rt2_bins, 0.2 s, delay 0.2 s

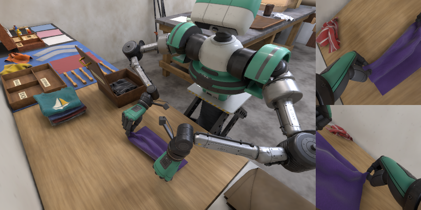R 490 -109 35, 48 7 -87, 86 15 49, 0, tips 12 47 121, 17 54 124, 7 45 63, -10 43 56, -22 42 51. L 474 130 33, -44 -9 -90, -89 18 42, 0, tips 16 -45 121, 17 -56 124, 7 -45 63, -10 -43 56, -22 -42 51. Base. Camera 749 384 641, -51 -59 -63, -75 66 0

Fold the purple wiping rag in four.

0 129 128 127 128 128 128 255 128 128 128 128 128 128 128 128 128 128 128 128 128 128 128 130 128 127 128 128 128 255 128 128 128 128 128 128 128 128 128 128 128 128 128 128 128 128 128 128
